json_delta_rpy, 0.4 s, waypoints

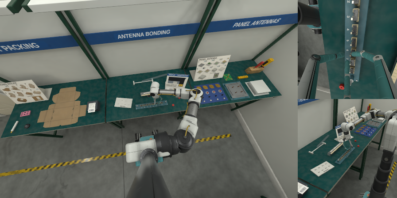R 462 -177 57, -23 -9 -97, 86 -48 -16, 22, tips 0 -16 200, 17 11 201, -14 8 200. Base. Camera 40 -16 1159, 41 -6 -91, -16 -99 0

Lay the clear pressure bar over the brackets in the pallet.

{"arm": {"position": {"x": -2.9, "y": -4.9, "z": 12.6}, "rotation": {"roll": 1.6, "pitch": -0.8, "yaw": 0.0}, "grip": 0.11, "thumb": {"thumb_x": 0.0, "thumb_y": -0.1, "thumb_z": 0.0}, "index": {"index_x": -3.0, "index_y": -2.6, "index_z": -1.5}, "middle": {"middle_x": 0.6, "middle_y": -0.2, "middle_z": -0.1}}, "base": {"forward": 0.2, "left": 0.1, "turn_left": 0.0}}
